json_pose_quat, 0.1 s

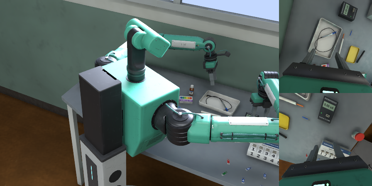R 602 -270 156, -1 0 -100, 85 -53 0, 51. L 673 84 143, 1 -31 -95, -84 -52 16, 70. Base. Camera -677 -936 1221, 51 63 -58, 78 -62 1
{"right": {"position": [0.602, -0.270, 0.156], "rotation": [0.000, -0.875, -0.484, 0.003], "gripper": 0.051}, "left": {"position": [0.673, 0.084, 0.143], "rotation": [0.134, 0.868, -0.472, 0.081], "gripper": 0.070}, "base": [0.000, 0.000, 0.000]}

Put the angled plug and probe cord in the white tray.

{"left": {"position": [0.660, 0.061, 0.183], "rotation": [0.092, 0.849, -0.513, 0.087], "gripper": 0.077}}
